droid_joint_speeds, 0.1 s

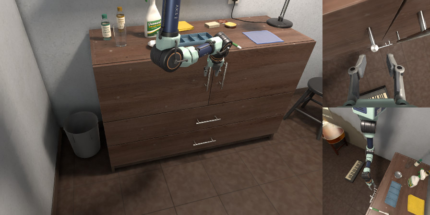R joints -114 -12 106 20 -79 -56, -203 262 759, -41 9 -91, 20 98 0, 46. Torso joints 301. Base. Camera 817 -235 1392, -77 17 -62, 21 98 1

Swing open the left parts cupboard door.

[-0.19, 0.14, -0.25, -0.04, 0.17, 0.15, 0.52, 0.000, 0.000, 0.000, 0.00]
